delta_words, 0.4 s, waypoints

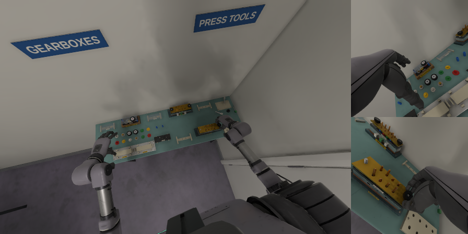R 325 849 267, 1 100 -1, -37 1 93, 28, tips 14 25 124, 22 68 125, 5 68 125, -12 41 59, -27 39 53. L -354 701 107, 1 97 23, 10 23 -97, 96, tips 15 12 123, 26 -105 124, 5 -106 125, -16 -106 122, -40 -102 103. Base. Camera 933, 0 93 36, 100 0 0

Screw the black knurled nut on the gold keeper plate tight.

R right 1 ccw 48 tipleft 1 close 2t500502500i500499500m500498500r500499507l501499506 L right 0 B500500500
